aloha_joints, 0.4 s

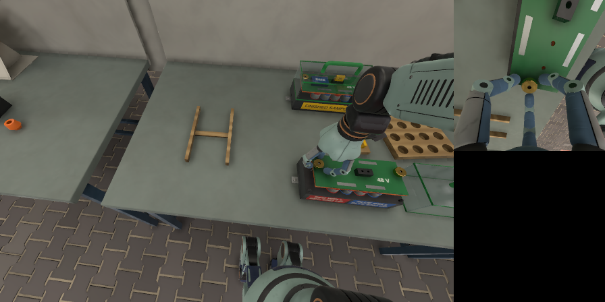R joints 3 -9 127 0 51 -168, 303 -14 962, -1 0 -100, -97 25 1, 37, tips 0 -26 146, 23 13 146, -23 13 146. Torso joints 184. Base. Camera 45 218 1417, 50 6 -86, 12 -99 0
[0.044, -0.153, 2.216, 0.009, 0.897, -2.938, 0.26, 0.000, -0.026, 0.146, 0.023, 0.013, 0.146, -0.023, 0.013, 0.146, 0.184, 0.000, 0.000, 0.000]

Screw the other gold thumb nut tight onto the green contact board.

[0.044, -0.151, 2.218, 0.009, 0.894, -2.929, 0.22, 0.000, -0.022, 0.146, 0.019, 0.011, 0.146, -0.019, 0.011, 0.147, 0.184, 0.000, 0.000, 0.000]
